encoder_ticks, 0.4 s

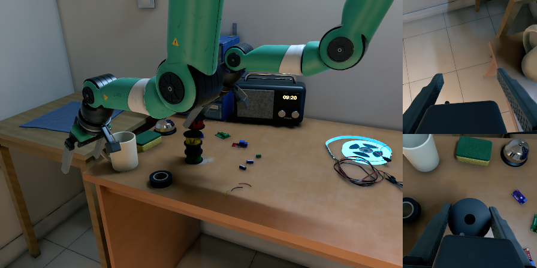R joints -36 12 76 -1 -52 2, 383 76 132, 49 34 -80, 57 -82 0, 55. L joints 30 0 85 0 -52 0, 343 398 98, 47 27 -84, 50 -87 0, 80. Torso joints 413. Base. Camera -446 395 500, 84 -35 -42, -39 -92 -3
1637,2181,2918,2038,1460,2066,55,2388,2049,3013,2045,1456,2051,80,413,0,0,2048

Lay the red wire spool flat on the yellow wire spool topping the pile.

1631,2251,2813,2032,1435,2073,45,2387,2049,3013,2044,1456,2051,80,413,0,0,2048
